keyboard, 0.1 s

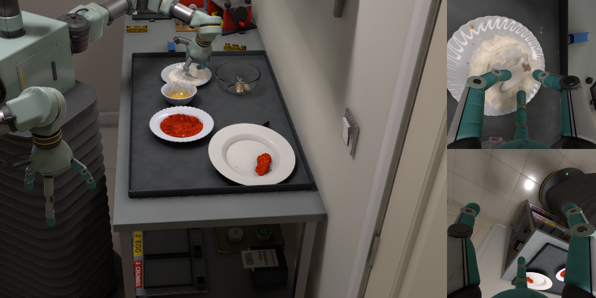R -347 879 1016, 0 100 0, -6 0 100, 142, tips 0 -82 147, 71 41 147, -71 41 147. L -85 1052 1991, -29 86 42, -42 -51 75, 42, tips 0 30 146, 25 -14 146, -24 -14 146. Base. Camera 1108, 2 59 81, 100 -3 0

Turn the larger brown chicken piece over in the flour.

L> f5 i1 q1 z4
